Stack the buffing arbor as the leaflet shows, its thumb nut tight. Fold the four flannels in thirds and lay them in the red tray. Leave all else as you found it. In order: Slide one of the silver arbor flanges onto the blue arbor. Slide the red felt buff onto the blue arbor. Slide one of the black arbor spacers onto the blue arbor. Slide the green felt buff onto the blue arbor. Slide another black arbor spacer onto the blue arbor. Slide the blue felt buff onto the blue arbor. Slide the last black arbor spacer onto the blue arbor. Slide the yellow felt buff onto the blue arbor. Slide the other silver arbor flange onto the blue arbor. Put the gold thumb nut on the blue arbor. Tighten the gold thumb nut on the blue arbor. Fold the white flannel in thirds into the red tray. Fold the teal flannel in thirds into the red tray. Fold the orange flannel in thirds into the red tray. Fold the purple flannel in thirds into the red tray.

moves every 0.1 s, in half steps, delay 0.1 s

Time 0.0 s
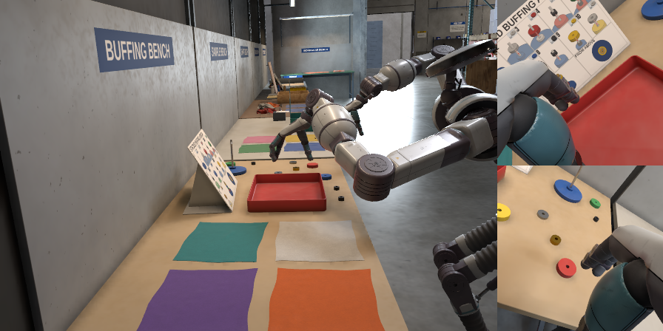C514 R619603797499600500404499527119t521486652i530630654m506630655e750522832 L541606686500600500596500473119t522514652i530370654m506370654e592600577

hold
R500496500 L500496500
R500488500e502500504 L500486500e501506510
R500474500e503496508 L502474500e503506516
R500464500e503484508 L502464500e504496518
R502456500e504474504 L500454500e504484518
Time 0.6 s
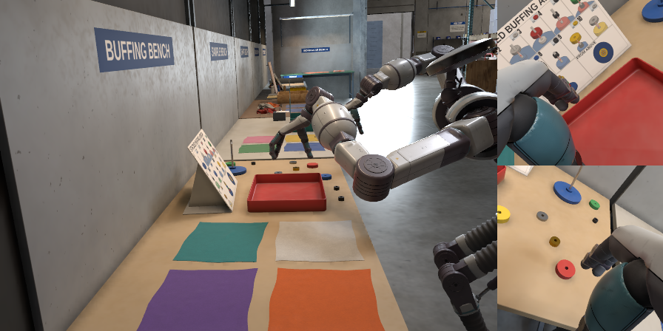C514 R619599797499600500404499527119t521486652i530630654m506630655e750520833 L541602686500600501596500473119t522514652i530370654m506370654e592600580

R502448498e506470503 L500446500e502478520
R500450500500500502500e504468502 L500450500500500502500e502476518
R500454500e502464502 L500454500e505472512
R500456502e500460502 L500456500e505468510
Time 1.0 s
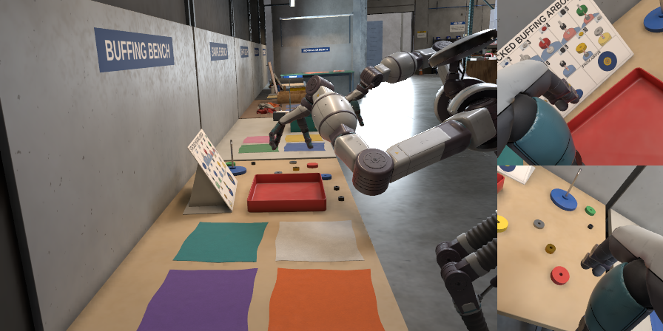C514 R620589796498600500404498527119t521486652i530630654m506630655e751514833 L541592686500600500596500473119t522514652i530370654m506370654e593595584

R500452500e500458500 L500454502e505464512
R500452500e500456500 L500452500e505464510
R500452500e500456500 L500452500e505462508
R500452500e500454498 L500450500e505462510
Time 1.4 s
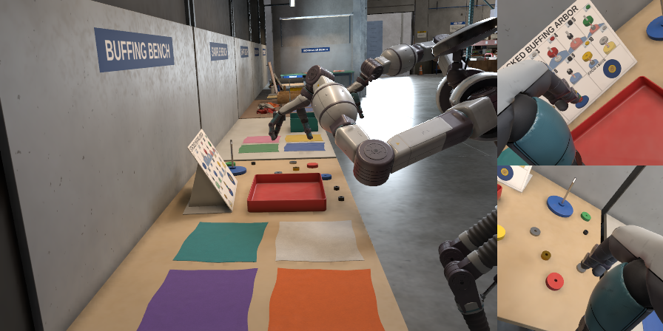C514 R620579797498600500404498527119t521486652i530630654m506630655e752505833 L541581686500600500596501472119t522514652i530370654m506370654e594588586

R500450500e500454498 L500450500e505462510
R500452500e500454498 L500454500e505462508
R500454500e500454498 L500456500e505462506
R500458500e500454498 L500456500e507464507
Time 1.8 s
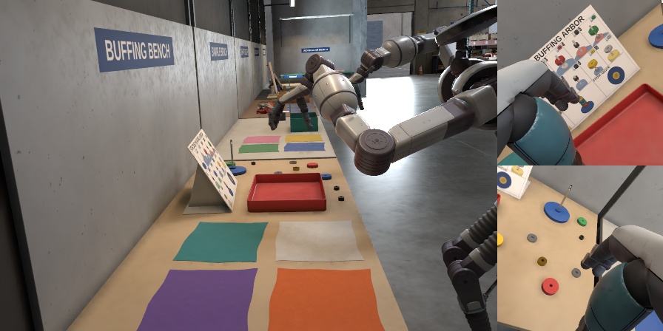C514 R620569796498600500404498527119t521486652i530630654m506630655e752495833 L541571686500600500596500473119t522514652i530370654m506370654e595580588

R500456500e500454498 L500454500e507464509
R500456500e500454498 L500456500e509464509
R500456500e500452498 L500458500e509464509
R500458500e500450496 L500458500e511464509
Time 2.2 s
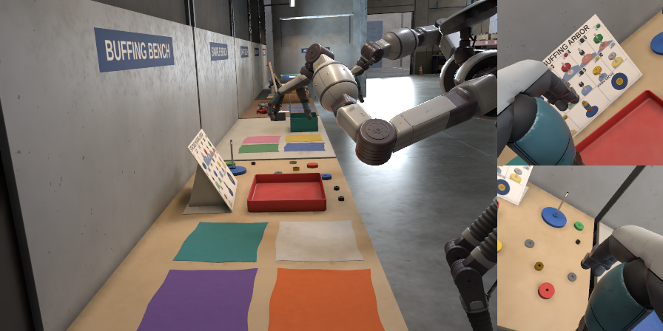C514 R620560796498600499404498527119t521486652i530630654m506630655e752485832 L541562686500600500596501473119t522514652i530370654m506370654e597572590

R500464500e498450498 L500464500e513468509
R500474500e494450497 L500476500e517474508
R500486500e492462499 L500488500e517486508
R498498500500500498500e492484501 L498502502500500498500e511502509
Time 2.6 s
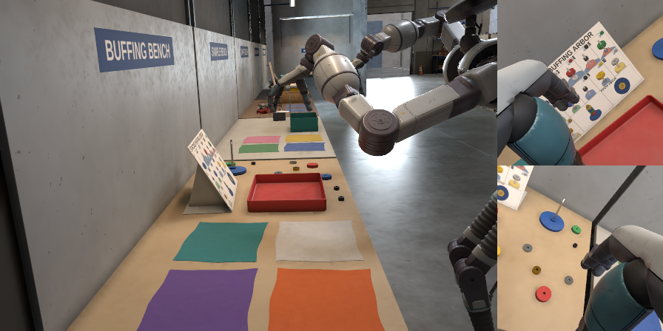C514 R620553796498600500404498527119t521486652i530630654m506630655e751477832 L541555686500600500596501473119t522514652i530370654m506370654e599567591

R498504502e496500502 L498508502e503510508
hold
L500492500
hold
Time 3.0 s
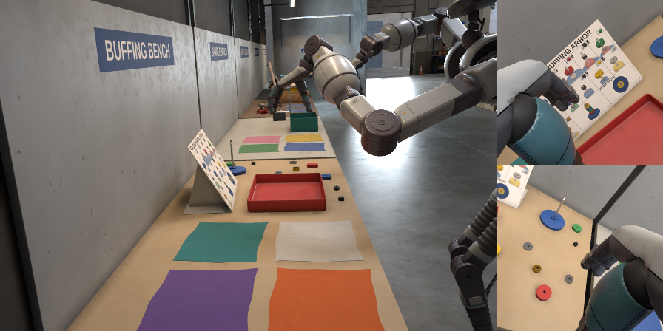C514 R619554797499600500404500527119t521486652i530630654m506630655e750475832 L540557687501600501596499473119t522514652i530370654m506370654e601568592

hold
B502498501
R500500500 B506493503
B511487506
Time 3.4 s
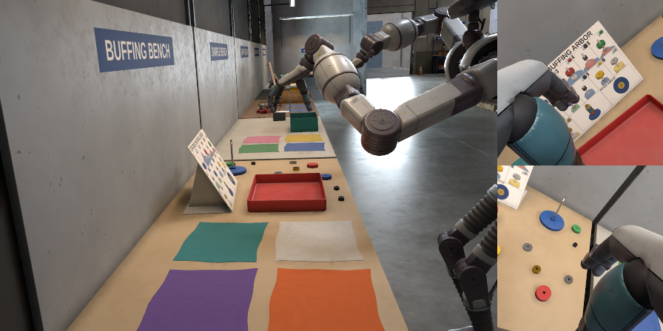C514 R619553797499600500404499527119t521486652i530630654m506630655e749475833 L541556686500600501596500473119t522514652i530370654m506370654e601568593

B516482509
L497500508498500500500 B520477511
L498500504 B524473512
B528469514
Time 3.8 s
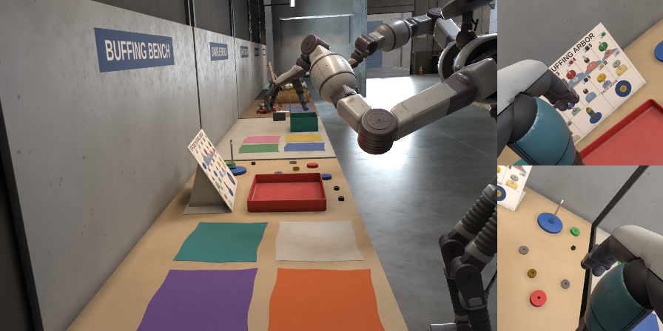C514 R613553802499600500403499525119t521486652i530630654m506630655e742475841 L537556690500600500597500475119t522514652i530370654m506370654e599568597

B531467516
B532465517
B533463518
B534462518
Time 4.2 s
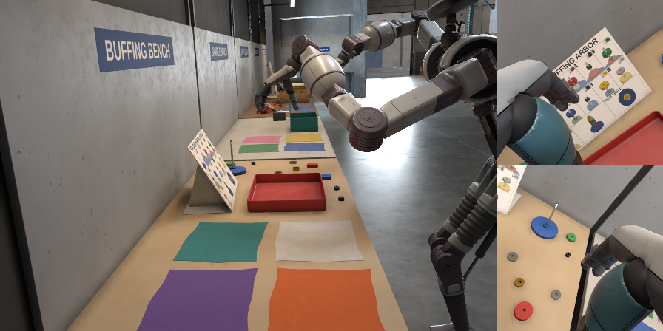C514 R596553814499600500402499520119t521486652i530630654m506630655e722475862 L526556698500600500598500480119t522514652i530370654m506370654e592568610

B534462518
B533463517
B532465517
B529468516
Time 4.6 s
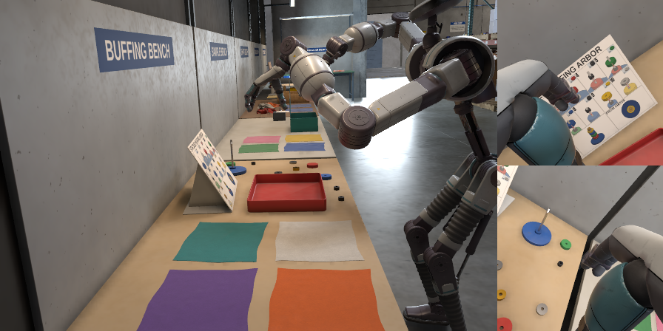C514 R580554826499600500401499515119t521486652i530630654m506630655e703475879 L515556707500600500599500485119t522514652i530370654m506370654e586568622

B526471514
B522475512
B518480509
B514485507
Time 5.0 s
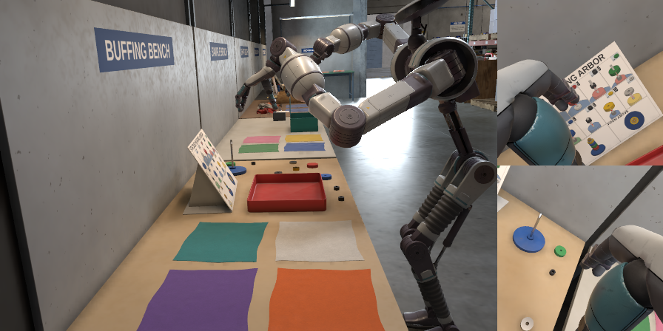C514 R568554833499600499401500511119t521486652i530630654m506630655e692475889 L508556711501600500599499488119t522514652i530370654m506370654e582568628

B509490505
B505495503
hold
hold
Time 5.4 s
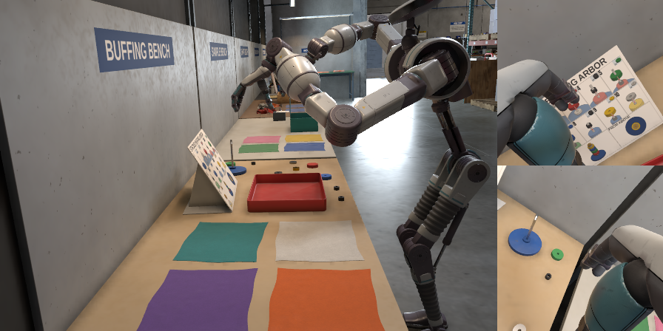C514 R562554836500600499400500510119t521486652i530630654m506630655e685475893 L504556713501600500600499490119t522514652i530370654m506370654e580568631

hold
hold
hold
hold
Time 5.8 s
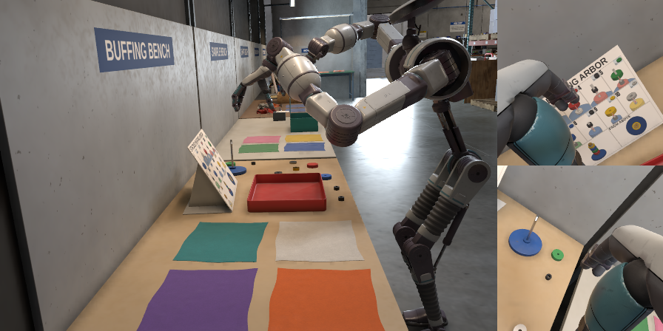C514 R563553835499600500400499510119t521486652i530630654m506630655e685475893 L505556713500600500599500490119t522514652i530370654m506370654e580568631

hold
R502502504
R501504508
R501508516500502500500
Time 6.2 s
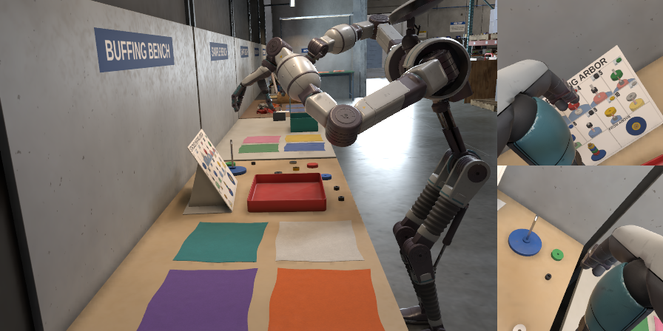C514 R563554836499600500400499510119t521486652i530630654m506630655e685475894 L504556713500600500599500490119t522514652i530370654m506370654e580568631

R500512522500502502500e511530513
R502516526500502502500e514544519
R504522528500502502500e514548519
R503524532502504502500e514548519
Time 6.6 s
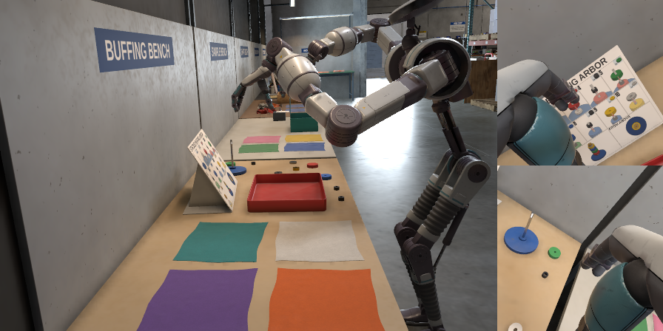C514 R563556840498600499401499511119t521486652i530630654m506630655e687481896 L504556713500600500599500490119t522514652i530370654m506370654e580568631

R505530535e514556519
R503534536502504500500e516564521
R503540536500504500500e514570519
R503544534500504502500e517574517
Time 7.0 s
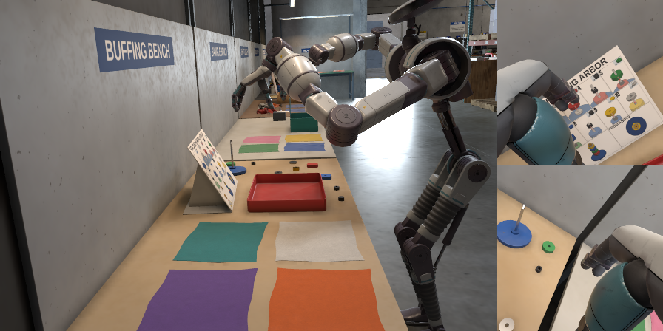C514 R564563848498600500401498514119t521486652i530630654m506630655e692497901 L505556713500600500599500490119t522514652i530370654m506370654e580568631

R503548534502504502500e517584517
R503554530e513592515
R502558524500502500500e507596511
R500562520500502500500e504594504
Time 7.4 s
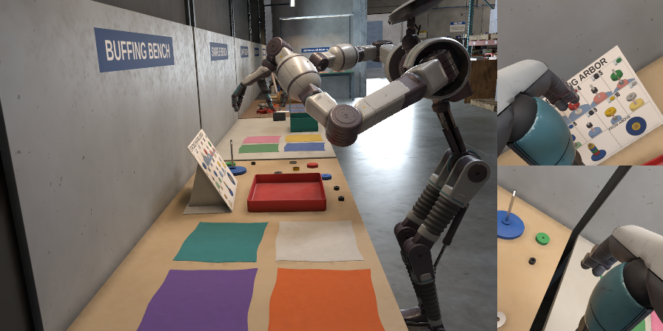C514 R564573855497600500401497516119t521486652i530630654m506630655e695516905 L505556713500600500599500490119t522514652i530370654m506370654e580568631

R499566514500502498500e504596502
R497566506e500600500
R498570500e498602496
R495566494e493602489
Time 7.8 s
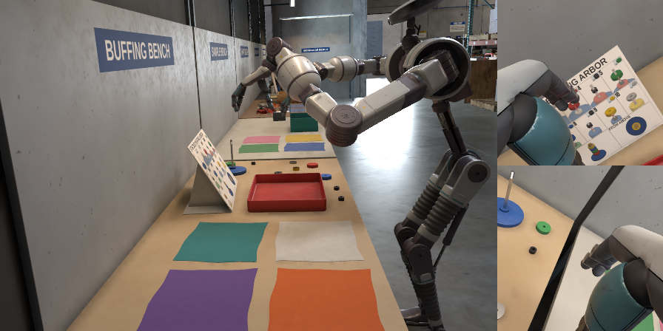C514 R564585857498600499402498517119t521486652i530630654m506630655e695531905 L504556713501600500599499490119t522514652i530370654m506370654e580568631

R493568487e489604485
R490566479500500498500e482602480
R488564473500498498500e482596478
R487560467e480592474
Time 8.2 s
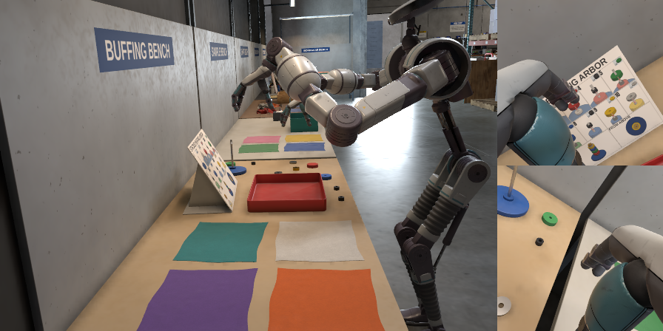C514 R562601854498600499402499517119t521486652i530630654m506630655e692557901 L505556713500600500599500490119t522514652i530370654m506370654e580567631

R487556463500496498500e480584474
R487550461e476580470
R485546461502496500500e476574470
R487544459502496500500e478568470
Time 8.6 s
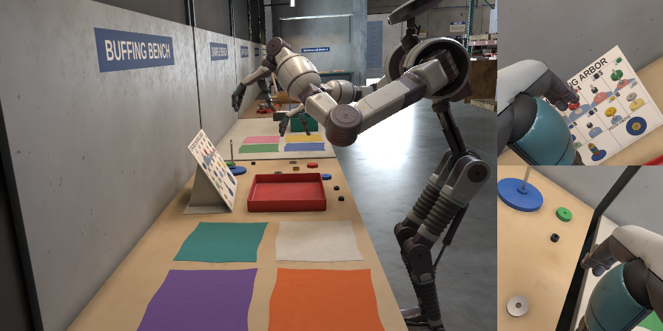C514 R559612846500600499401500515119t521486652i530630654m506630655e687574895 L504556713500600500600500490119t522514652i530370654m506370654e580568631

R487536459500496500500e478560470
R487530461500496500500e478552470
R487528465e480546472
R489522467500498500500e482538476
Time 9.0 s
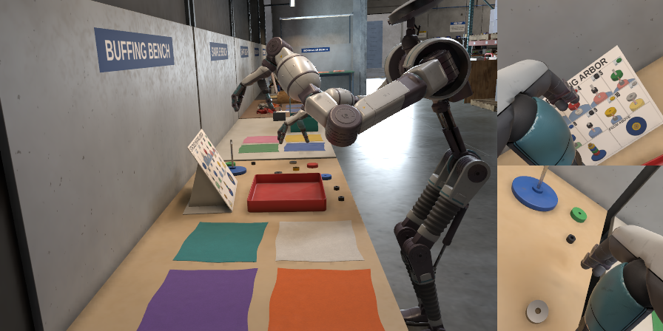C514 R557619839500600500401500512119t521486652i530630654m506630655e684583890 L504556713500600500599500490119t522514652i530370654m506370654e580568631

R492518473500498500500e486532481
R494514477500496500500e487524485
R495510484e491516487
R497504490e495510492
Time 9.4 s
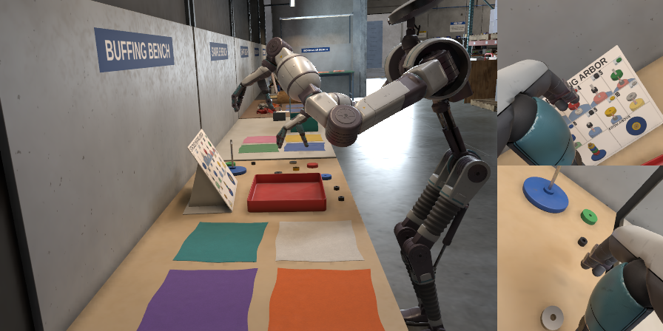C514 R555623833500600500401500511119t521486652i530630654m506630655e681590886 L504556713500600500600500490119t522514652i530370654m506370654e580568631

R500500496500500500500
hold
hold
hold
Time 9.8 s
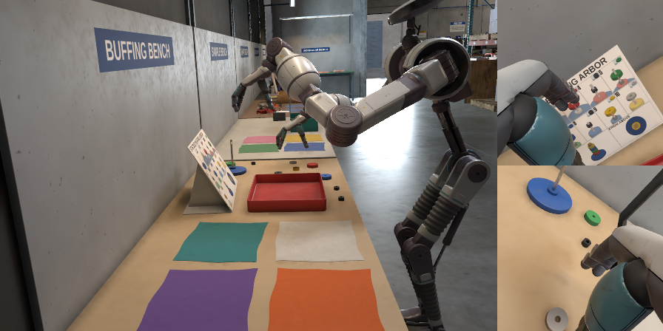C514 R554623832500600500401500510119t521486652i530630654m506630655e680591885 L504556713500600500599500490119t522514652i530370654m506370654e580568631

R500504500t500501500i500499500m500499500
R500506500t500504501i500496501m500495500
R500510500t500507501i500493501m500492500
R500512500t500509501i500491501m500490500
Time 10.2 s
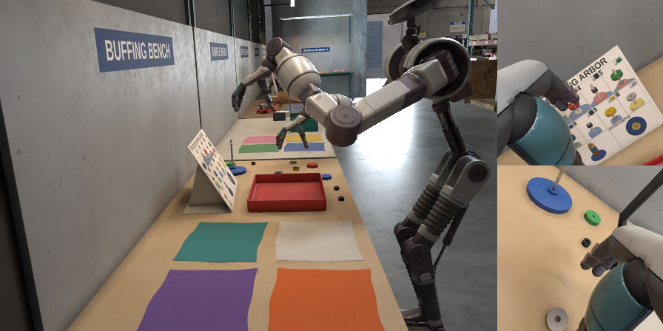C514 R554624832500600500401500510118t521489653i530627654m506627654e680591885 L504556713500600500599500490119t522514652i530370654m506370654e580568631

R500516500t500510500i500490500m500490500
R500518500t500511500i500490500m500490500
R500520500t500511500i500490500m500489500
R500520500t500511500i500490500m500489500
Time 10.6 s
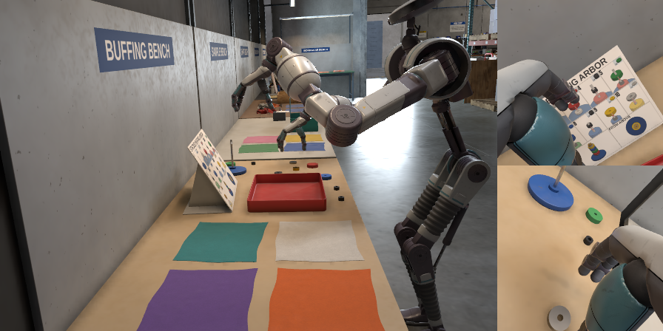C514 R554627832500600500400500510091t522502653i530613655m506614654e681593884 L504556713500600500599500490119t522514652i530370654m506370654e580568631

R500520502t500511500i500490500m500489500
R500520502t500501500i500501500m500499500
R500518500t500508500i500496500m500497500
R500518500t499500500i500499500
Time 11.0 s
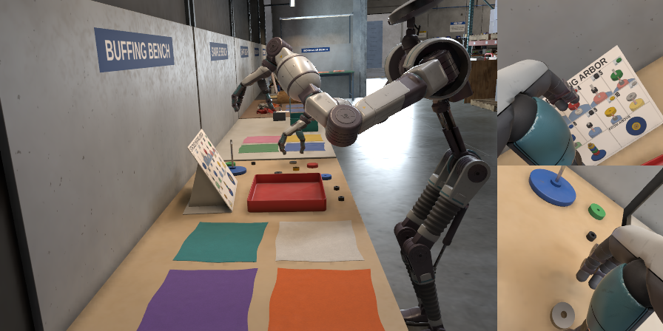C514 R554631833500600500401500510072t522512653i530604655m506604654e682593884 L504556713500600500599500490119t522514652i530370654m506370654e580568631

R500518500t500503500i500497500m500495500
R500520500t500502500i500496500m500496500
R500520500t501512499i500493499m500497499
R500518500t500500499i500500499m500499500
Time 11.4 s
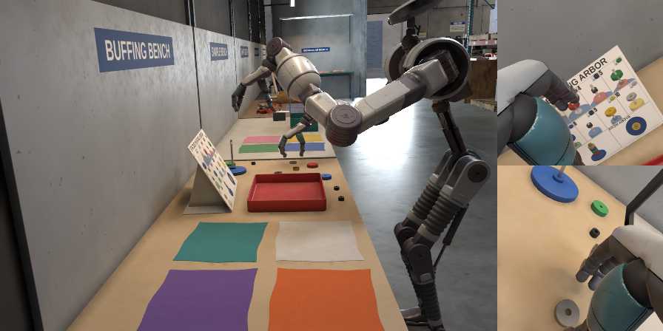C514 R554635832500600500401500510066t521515653i530602655m506600655e683595883 L504556713500600500599500490119t522514652i530370654m506370654e580568631

R500516502t500499500i500499500
R500514502i500501500
R500512500
R500508500
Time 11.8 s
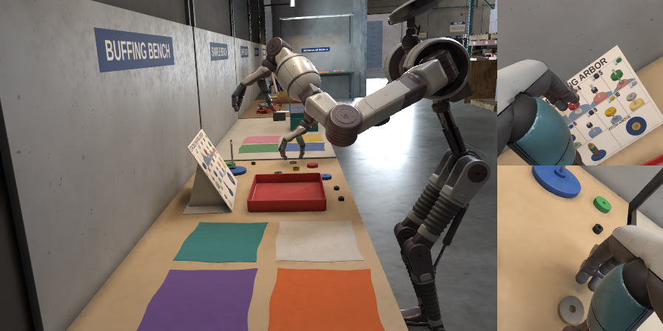C514 R554639833500600500401500510062t521517653i530599654m506600654e683596882 L504556713500600500599500490119t522514652i530370654m506370654e580568631

hold
hold
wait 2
R500502498
hold
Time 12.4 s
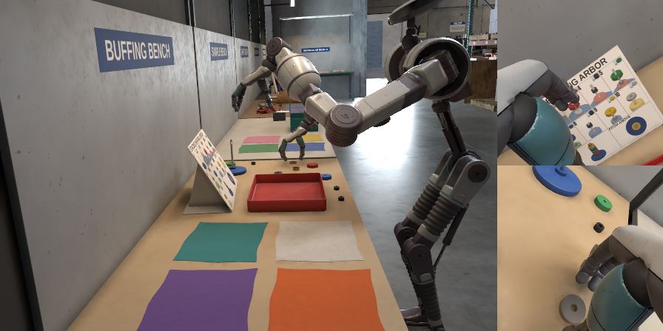C514 R554640833500600500401500510062t521517653i530599654m506600654e684596882 L504556713500600500599500490119t522514652i530370654m506370654e580568631

R500504500
R498506500
R500508500
R500506500
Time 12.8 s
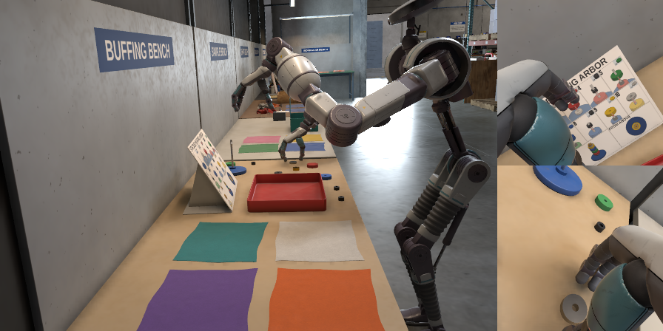C514 R554641832500600500401500510062t521517653i530599654m506600654e684597881 L504556713500600500599500490119t522514652i530370654m506370654e580568631

R500506500
R500506500
R500508500
R500508500
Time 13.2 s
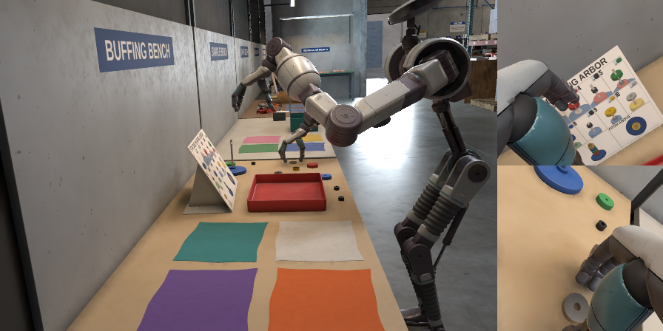C514 R554642833500600500401500510062t521517653i530599654m506600654e684597881 L504556713500600500599500490119t522514652i530370654m506370654e580568631

R500508500
R500506500
R500506500
R500506500
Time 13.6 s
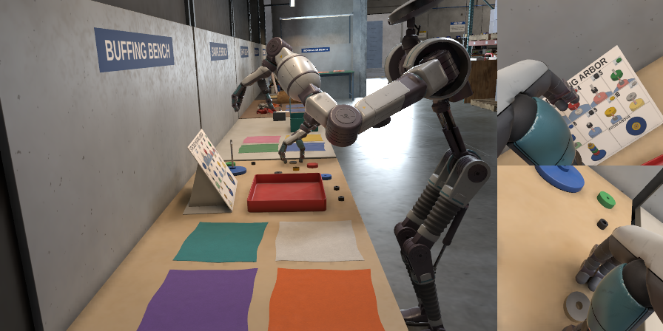C514 R554643833500600500401500510062t521517653i530599654m506599654e684598881 L504556713500600500599500490119t522514652i530370654m506370654e580568631

R500500500
hold
R500500500i500500501
hold
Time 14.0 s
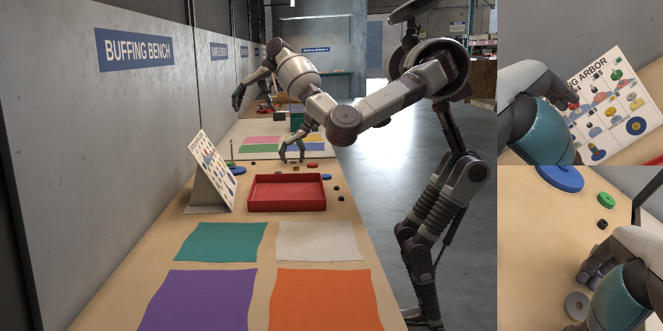C514 R554643833500600500401500510062t521517653i530599654m506599654e684598881 L504556713500600500599500490119t522514652i530370654m506370654e580568631

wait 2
Rt500502500i500498500m500498500
Rt500505500i500494499m500495500
Rt500509500i500491499m500492500
Rt500511500i500489500m500490500
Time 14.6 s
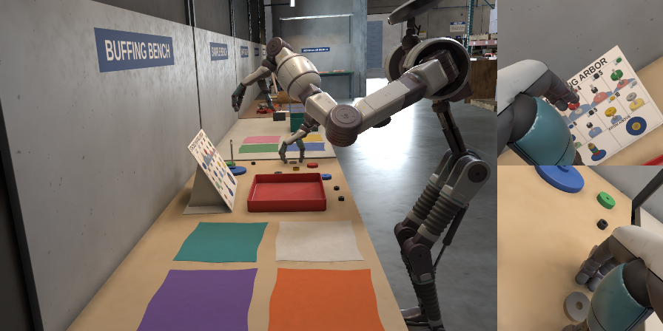C514 R554643833500600500401500510055t521520653i530595655m506596654e684598881 L504556713500600500599500490119t522514652i530370654m506370654e580568631

R500500498t500511500i500489500m500489500
Rt500510500i500490500m500490500
Rt500502500i500495500m500495500
Rt500498500i501500500m500499500
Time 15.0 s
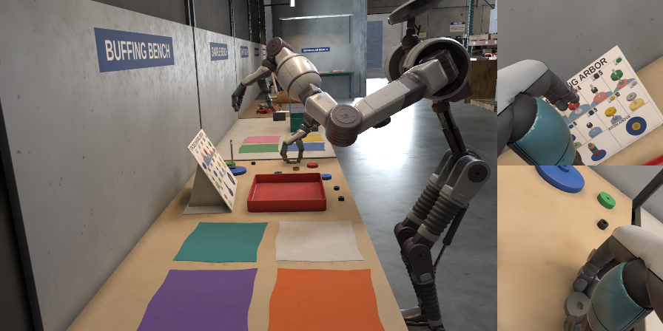C514 R554643832500600500401500510032t522531653i530583655m506584655e684598881 L504556713500600500599500490119t522514652i530370654m506370654e580568631

Rt500503499i500498499m500499499
Rt501508498i500496499m500498499
Rt501510498i500494499
Rm500497499
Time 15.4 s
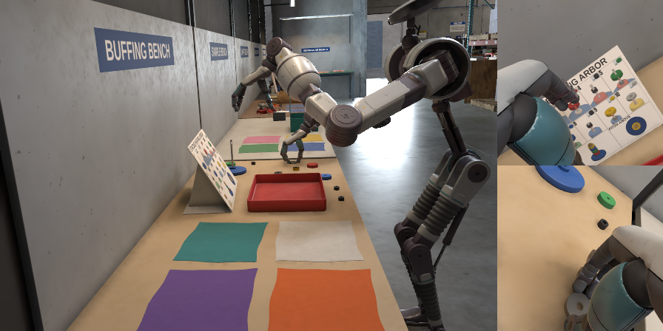C514 R554643832500600500401500510030t522532653i530582654m506584654e684598881 L504556713500600500599500490119t522514652i530370654m506370654e580568631

Rt500506499i500496499
Rt500504499i500497499
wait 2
R500498500m500498500
R500494500
R500490502
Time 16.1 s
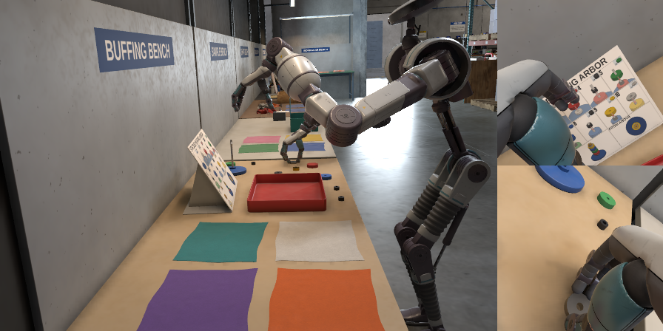C514 R554643832500600500401500510029t522533653i530581654m506583654e684598881 L504556713500600500599500490119t522514652i530370654m506370654e580568631

R500488502m500498499
R500486500t500502500i499499500
R500484498t500503500i499498500m500498500
R500484500t499498501i500502501m500500501
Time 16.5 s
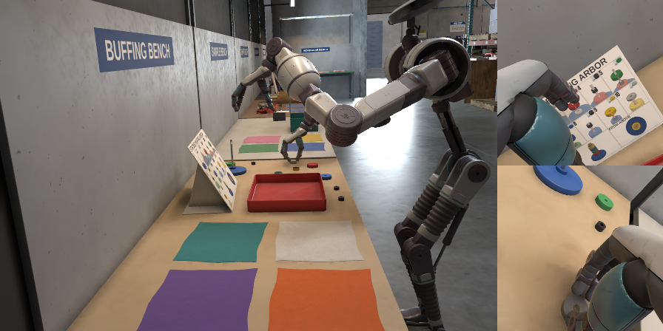C514 R554640832500600500401500510022t522537652i530578653m506580653e683597882 L504556713500600500599500490119t522514652i530370654m506370654e580568631

Rt499498501i500502501
Ri500503501
hold
Rt500499500i500502500
Rt500492502i500510502m500494496
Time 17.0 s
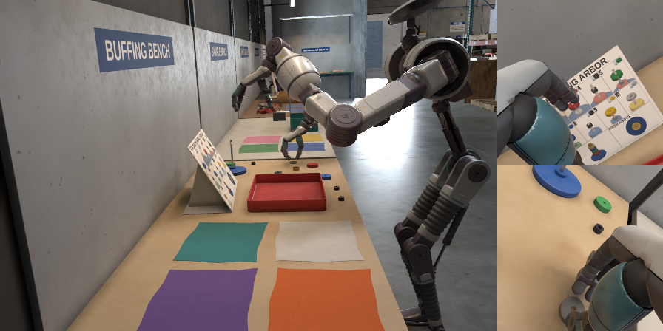C514 R554638832500600500401500510025t521536653i529581655m506580654e683596882 L504556713500600500599500490119t522514652i530370654m506370654e580568631

Rt499476503i497524503m501479478
Rt500467502i494539500m502476459
Rt501466498i493537496m502485453
Rt501473496m501495468
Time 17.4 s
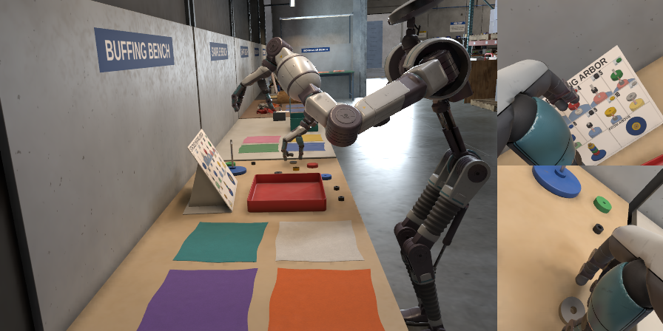C514 R554638832500600500401500510057t521508656i525615657m507556621e683596882 L504556713500600500599500490119t522514652i530370654m506370654e580568631

Rm501498485
Rt500492498m501498492
Rm500500494
Rt500506501i500498501m500501496
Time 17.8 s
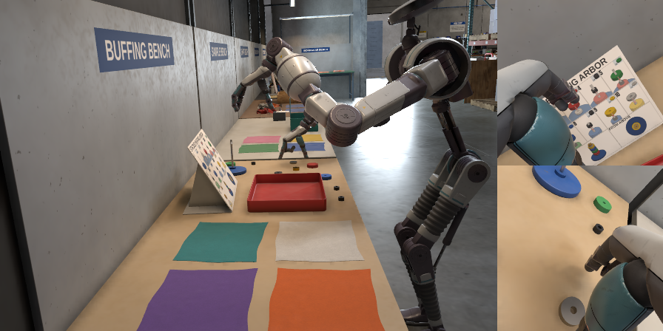C514 R554638832500600500401500510084t522487652i522629653m509553596e683596882 L504556713500600500599500490119t522514652i530370654m506370654e580568631

Rt500510501i499494501
Rt499512501i499491501
Rt499511500i499490501
Rt500510500i500491500
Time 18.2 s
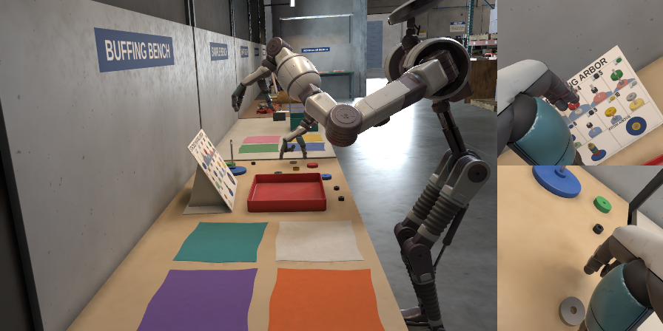C514 R554638832500600500401500510071t522497653i521622654m509554593e683596882 L504556713500600500599500490119t522514652i530370654m506370654e580568631

Rt500510500i500490500
Rt500509499i500490500
Rt501510493i500490497
Rt502511485i501490491
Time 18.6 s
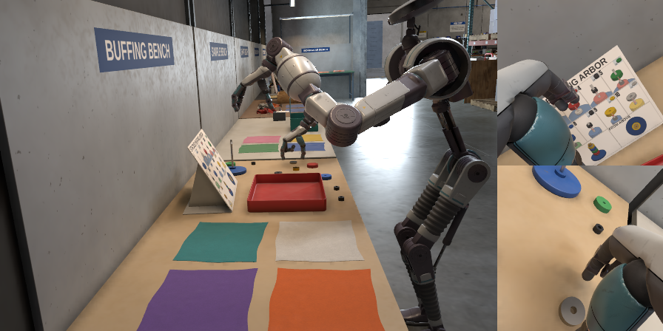C514 R554638832500600500401500510052t521509653i521609655m509554593e683596882 L504556713500600500599500490119t522514652i530370654m506370654e580568631

Rt502510484i502490486
Ri502494489
Rt501503494i502496492
Rt499501498i500500499
